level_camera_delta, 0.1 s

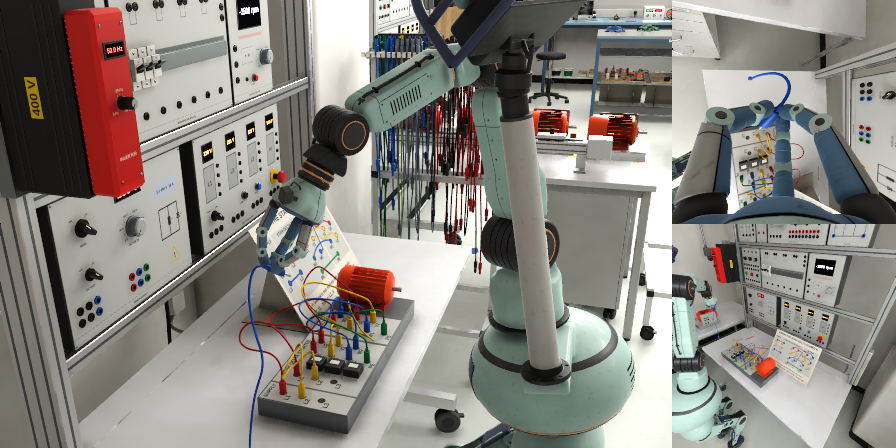R -127 468 1052, -51 82 -28, -62 -12 78, 5, tips 0 -22 145, 5 -1 147, -5 1 148. Base. Camera 881, -1 36 93, 100 3 0

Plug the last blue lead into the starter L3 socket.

R500522499500500500514t500515492i475489481m526487480 B500500500
